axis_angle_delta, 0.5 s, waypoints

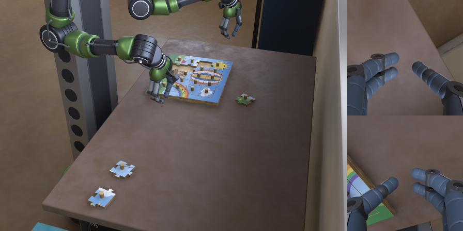R 326 -138 69, 0 8 -100, -24 -97 -7, 18, tips 0 -18 145, 12 17 147, -12 17 147. L 354 450 81, 0 0 -100, 51 86 0, 18, tips 0 19 146, 12 -17 147, -12 -17 147. Base. Camera 928 -1207 852, -38 72 -58, 89 46 0

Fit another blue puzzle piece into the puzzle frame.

right position: 4.1 -19.9 -0.1; rotation: -0.09 0.04 -0.99 23.1; gripper: 1.8; thumb: 0.0 0.1 0.0; index: 0.0 0.0 0.0; middle: 0.0 0.0 0.0
left position: 0.0 0.0 0.0; gripper: 1.9; thumb: 0.0 0.0 0.0; index: 0.0 0.0 0.0; middle: 0.0 0.0 0.0
base: 0.0 0.0 0.0
